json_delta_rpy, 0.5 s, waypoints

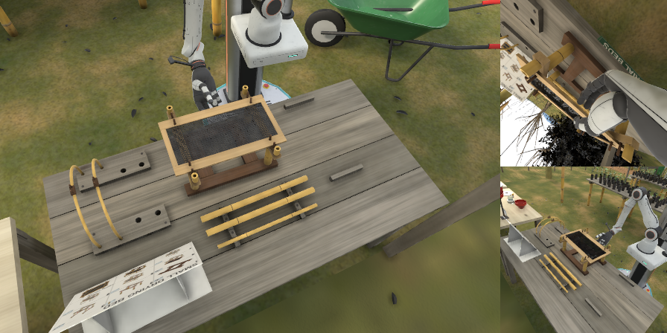R 393 -346 171, 95 14 28, 30 -11 -95, 32, tips 21 40 177, 34 93 178, 8 93 178, -14 57 93, -30 55 84. Base. Camera 1233 -508 1189, -45 20 -87, 31 95 6

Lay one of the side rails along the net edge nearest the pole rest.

{"arm": {"position": {"x": -56.7, "y": -9.0, "z": 48.6}, "rotation": {"roll": -0.4, "pitch": 4.5, "yaw": 9.5}, "grip": 0.24, "thumb": {"thumb_x": 0.0, "thumb_y": -0.3, "thumb_z": 0.1}, "index": {"index_x": 0.0, "index_y": 0.2, "index_z": -0.1}, "middle": {"middle_x": 0.0, "middle_y": -0.1, "middle_z": 0.0}, "ring": {"ring_x": 0.0, "ring_y": 0.0, "ring_z": 0.5}, "little": {"little_x": 0.8, "little_y": 0.2, "little_z": -0.2}}}
